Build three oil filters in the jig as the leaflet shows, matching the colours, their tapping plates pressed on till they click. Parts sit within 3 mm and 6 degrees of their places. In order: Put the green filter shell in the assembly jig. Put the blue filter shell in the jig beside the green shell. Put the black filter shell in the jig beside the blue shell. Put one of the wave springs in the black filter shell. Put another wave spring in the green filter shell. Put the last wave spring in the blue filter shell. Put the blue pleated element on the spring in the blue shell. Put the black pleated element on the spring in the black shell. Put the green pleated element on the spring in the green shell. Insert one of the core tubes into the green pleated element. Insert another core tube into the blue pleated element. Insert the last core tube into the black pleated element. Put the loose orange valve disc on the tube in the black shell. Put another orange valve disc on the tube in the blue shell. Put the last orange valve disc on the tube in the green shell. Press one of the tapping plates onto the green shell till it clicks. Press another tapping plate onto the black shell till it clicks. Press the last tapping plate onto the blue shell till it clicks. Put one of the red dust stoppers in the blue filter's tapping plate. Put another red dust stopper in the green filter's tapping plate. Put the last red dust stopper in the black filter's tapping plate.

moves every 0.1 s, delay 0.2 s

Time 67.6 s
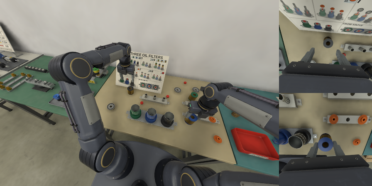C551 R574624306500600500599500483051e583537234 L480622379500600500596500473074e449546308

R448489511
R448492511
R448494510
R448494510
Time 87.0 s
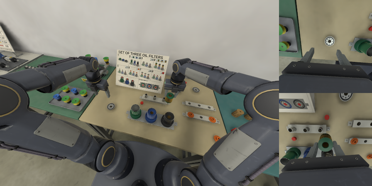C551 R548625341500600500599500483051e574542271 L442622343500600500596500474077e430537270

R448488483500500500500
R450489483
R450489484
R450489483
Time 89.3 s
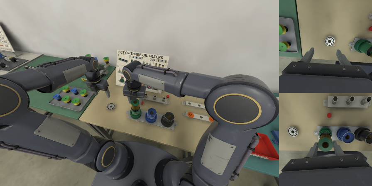C551 R496621326500600500599500483051e552542275 L442622343500600500596500474077e431537270

R501523499
R500523499
R501520499
R501514499
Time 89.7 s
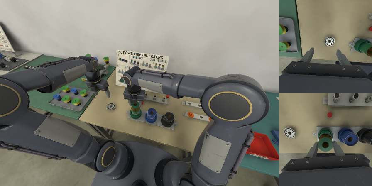C551 R496629326500600500599500483051e550543277 L442622343500600500596500474077e431537270

R501507499
hold
hold
hold
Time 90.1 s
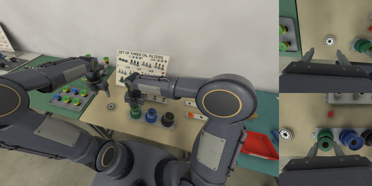C551 R496634326500600500599500483051e550544279 L442622343500600500596500474077e431537270

R501499499500500500511
hold
hold
R500499498
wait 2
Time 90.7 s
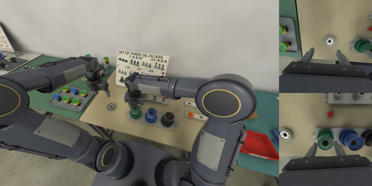C551 R496634326500600500599500483062e550544279 L442622343500600500596500474077e431537270

R503496503e504502503
R506490509
R513489520500500500491
R519494533
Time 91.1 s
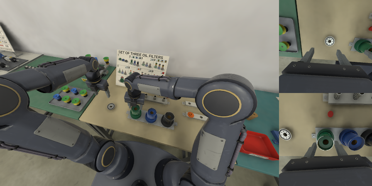C551 R497632328500600500599500483062e551544279 L442622343500600500596500474077e431537270

R524501542500500500484
R526504544
R526505544501500500489
R525507543
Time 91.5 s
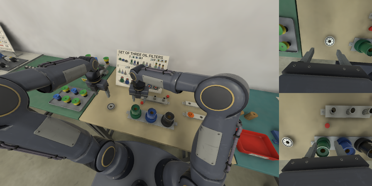C551 R504632342500600499599500483046e553549286 L442622343500600500596500474077e431537270

R522510538
R516512527
R510510516
R505505506
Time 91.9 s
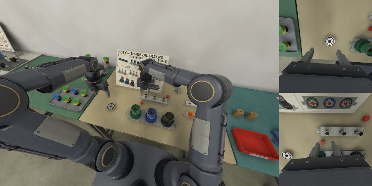C551 R515636360500600500599500483040e554556295 L442622342500600500596500474077e431537269

hold
R501499499
hold
R501506499
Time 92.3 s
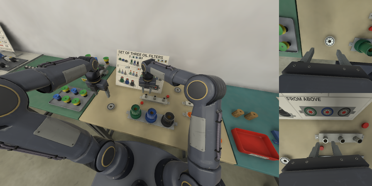C551 R516637362500600500599500483040e554558296 L442622342500600500596500474077e431537269

R500517498
R500522498
R500518498
R501510498
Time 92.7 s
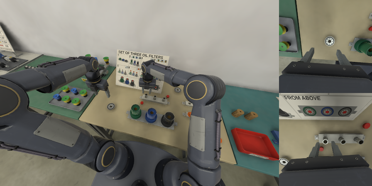C551 R516643361500600500599500483040e554559298 L442622342500600500596500474077e431537269

hold
hold
R500499499500500500471
hold
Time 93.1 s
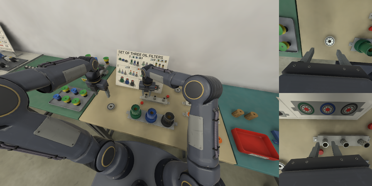C551 R516646361500600500599500483040e553560298 L442622342500600500596500474077e431537269

hold
hold
hold
hold
hold
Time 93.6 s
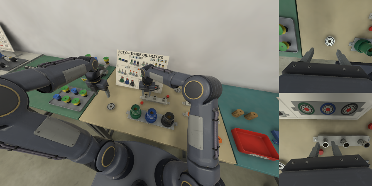C551 R516646361500600500599500483035e553560298 L442622342500600500596500474077e431537269

hold
R501497499
R501488499
R499476497
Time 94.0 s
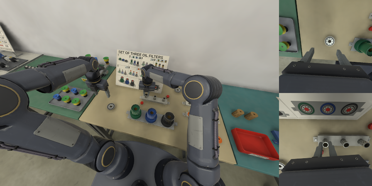C551 R516646361500600500599500483019e553560298 L442622342500600500596500474077e431537269

R494467488
R488462476
R483466467
R480470462
